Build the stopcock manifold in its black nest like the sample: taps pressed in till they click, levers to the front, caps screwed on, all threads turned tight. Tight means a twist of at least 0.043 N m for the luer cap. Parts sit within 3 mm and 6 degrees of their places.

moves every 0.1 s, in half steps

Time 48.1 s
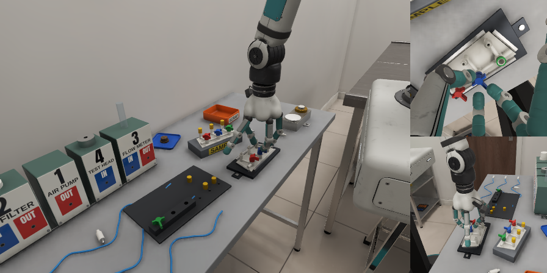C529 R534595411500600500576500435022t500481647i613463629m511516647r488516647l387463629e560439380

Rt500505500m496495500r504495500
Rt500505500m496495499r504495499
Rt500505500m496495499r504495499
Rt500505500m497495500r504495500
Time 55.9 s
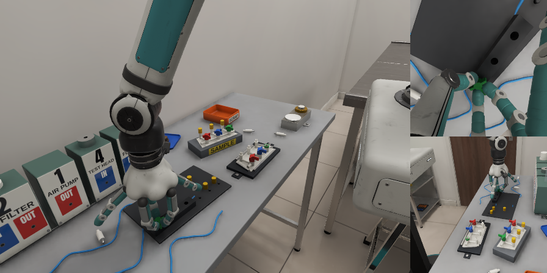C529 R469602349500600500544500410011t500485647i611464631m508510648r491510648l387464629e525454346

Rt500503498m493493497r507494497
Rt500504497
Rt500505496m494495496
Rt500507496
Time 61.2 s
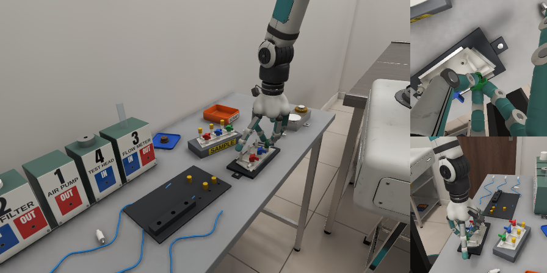C529 R542597420500600500580500440008t500487646i610465632m508509648r492508648l387464629e563441386

R502510499
R502498499
hold
Rt500499501
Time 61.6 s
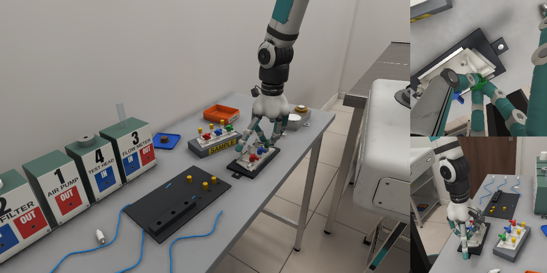C529 R542597420500600500580500440008t500486646i610465632m508509648r492508648l387464629e563441386

Rt500498502
hold
Rt500501500
Rt500503499m494497497r506498498
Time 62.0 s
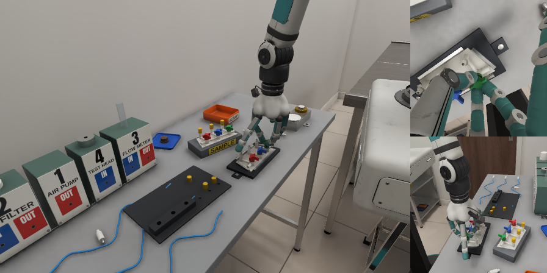C529 R542597420500600500580500440009t500484648i610465632m508507648r492507648l387464629e563441386

R500500500500502500500t500505497
hold
R503502501
R503502501t500502499
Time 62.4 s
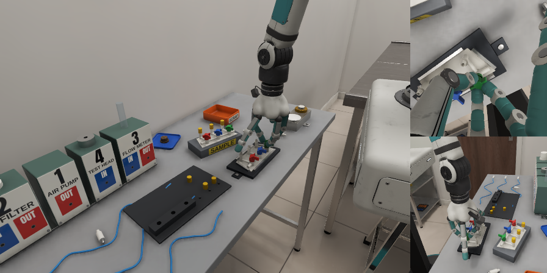C529 R542598420500600500580500440009t500485647i610465632m508508648r492507648l387464629e563441386

R502502499
R500502500t500503498
R502502499t500504498
R502502499t500505497
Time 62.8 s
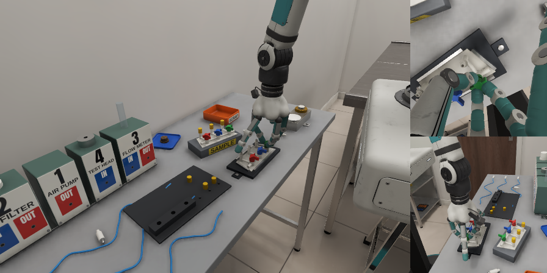C529 R542598420500600500580500440009t500485647i610465632m508508648r492507648l387464629e563442387

Rt500506497
hold
hold
Rt500490500m504505501r496505501
Rt500491499
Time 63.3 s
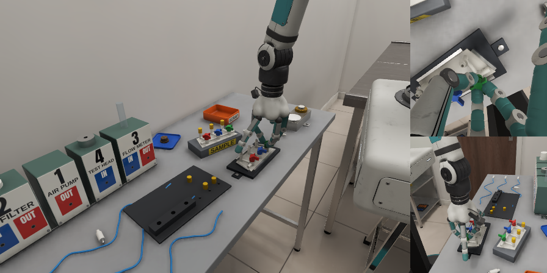C529 R542599420500600500580500440010t500484646i610465632m509508648r492508648l387464629e563442387

Rt500491499m504505501r496505501
Rt500498500m503506500r497506500
Rt500502501m503506500r497506500
Rt500503501m502506500r497506500
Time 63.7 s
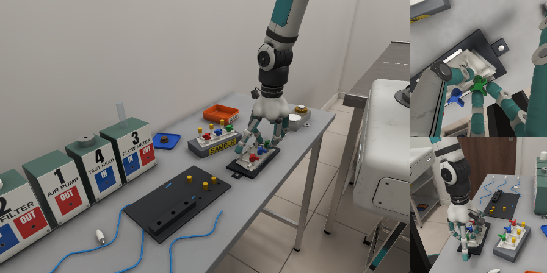C529 R542599420500600500580500440025t500477646i610465632m513515648r487515649l387464629e563442387

Rm503506500r497506500
Rt500501500m502505499r497506499
Rt500501500
Rm500501499r499502498
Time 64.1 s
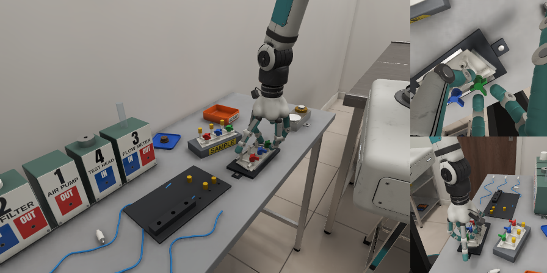C529 R542599420500600500580500440033t500479647i610465632m515521647r484521648l387464629e563442387

Rr500500499
hold
R502498499t500498500i503499497m498498500r502498500
R502490499t500499499m499499499r501499499
R502482499t500499500m498497500r503497500
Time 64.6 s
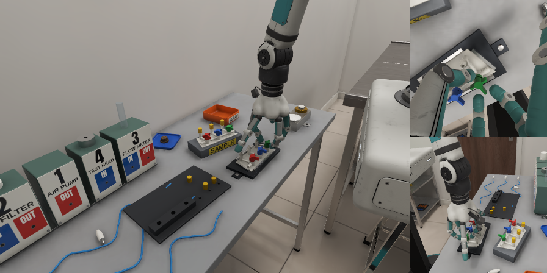C529 R541598420500600500580500440031t500479646i611464631m514520647r485520646l387464629e563442387

R500480500
R499484498
R500490500i503499497
R500496500
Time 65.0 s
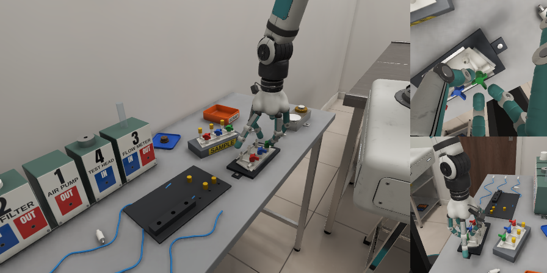C529 R541595420500600500580500440028t500478647i611464631m513518647r487518647l387464629e564440384

hold
hold
Rt500502500i502499498m498498500r501498500
Rt500505500m497495500r503495500
Rt500505500m496495500
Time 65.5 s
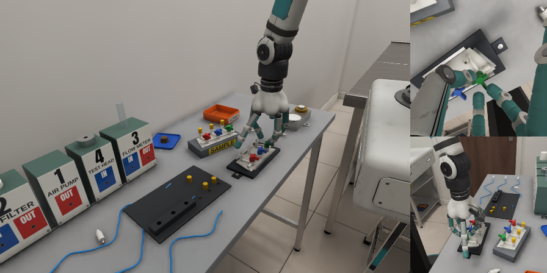C529 R541595420500600500580500440021t500481647i613464630m511515647r489515647l387464629e564440384

Rt500505500m496495500r504495500
Rt500505500m496495499r504495499
Rt500505500m496495499r504495499
Rt500505500m496495500r503495500
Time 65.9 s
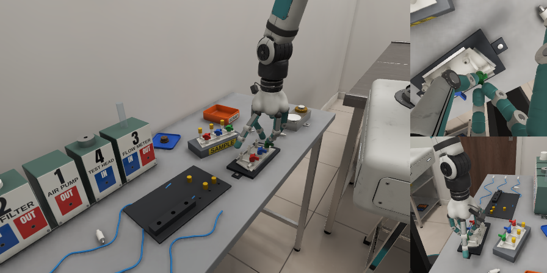C529 R541595420500600500580500440008t500488647i613463629m507510647r493510647l387464629e564440384

Rt500505500m497496500r503496500
Rt500505500m496494502r504495500
R502502499t500505500m495494501r505494501
R502508499t500503499m494494498r505495500
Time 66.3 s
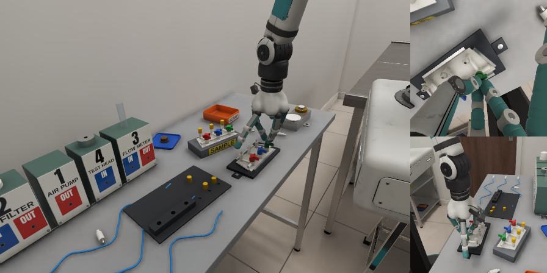C529 R541595420500600500580500440000t500493647i613463629m506506651r493506650l387464629e564440384

R502512499t500511493i498501502m489487492r509490492l504501503
R502514499t500515490i493502506m487486490r512488490l506501505
R500518500t500508496i492502507m492493495r508494495l506501505
R498522501t500503498i492503507m495497497r506498498l506502505
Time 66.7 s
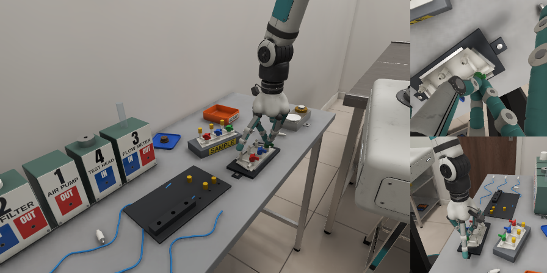C529 R542596420500600500580500440000t500494646i605466636m505503650r493504649l393465634e564441385

R498522501t500508496i498501502m492493495r508494495l506502505
R498526501t500517489m486485489r514486489l506502504
Rt500525481m481477481r519479481l506502504
Ri498500501m480477481l506502504
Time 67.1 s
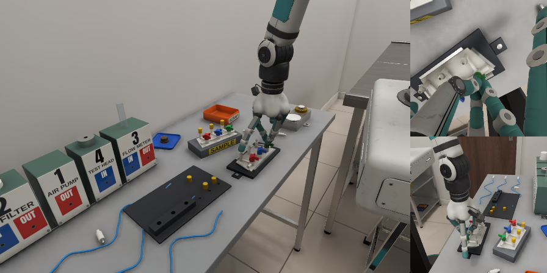C529 R542596420500600501580500440000t500495646i603467638m505502650r493503649l400467639e563441386

Rt500525481i498501502r519480481l506502504
Ri498501501l507502504
R498526501l507502504
Ri499500501l506502503
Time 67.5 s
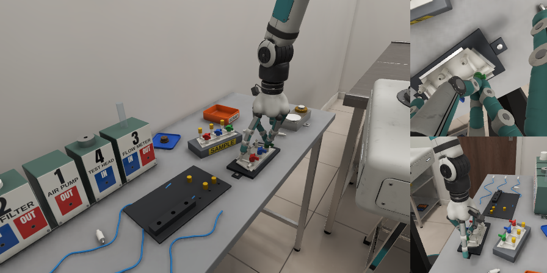C529 R542596420500600501580500440000t500495646i600468640m504502649r493503649l408470644e563441386

R499502503i497501502m481478482
Rt500515488i501499499m487486488r513488487l496499498
R498502501t500498497i507497494m498502496r501504497l487496492
R498492501t500485500i510497493m507514498r493516500l479493486
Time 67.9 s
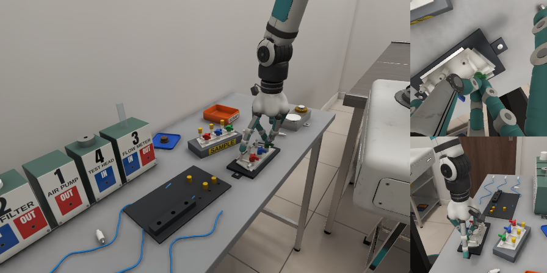C529 R541596420500600500580500440000t500493644i603466637m505503649r492505647l402468640e564440385

R497480499t500484502i511497491m508515498r493515500
R488470489i508497493m509515500r495511500l490497492
R479468479i505498495m505507499
R476476476t500499500
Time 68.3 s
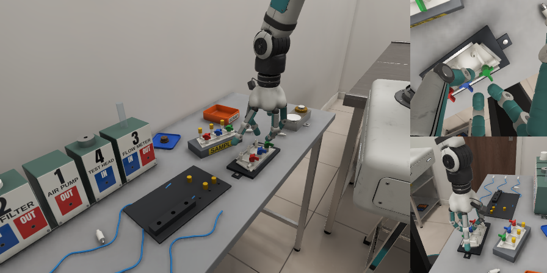C529 R538590417500600500580500440028t500478647i612463630m513517647r487517647l389464631e565437380

R479486479l498499498
R488496489
hold
Rm500500501
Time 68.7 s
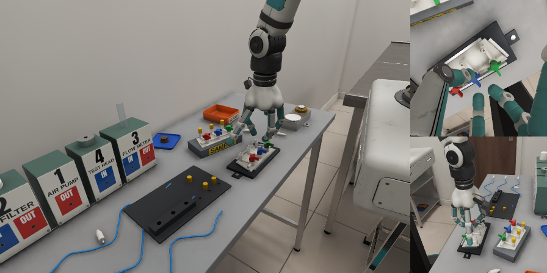C529 R535589415500600500580500440028t500478647i613463629m513518646r487518647l387463629e564436378

R502498499
hold
Rt500490503i496501503m505508503r494508503l504502503
Rt500468507i488504510m518526506r482526506l512504510
Rt500451504i480507514m531543503r469543503l521507514
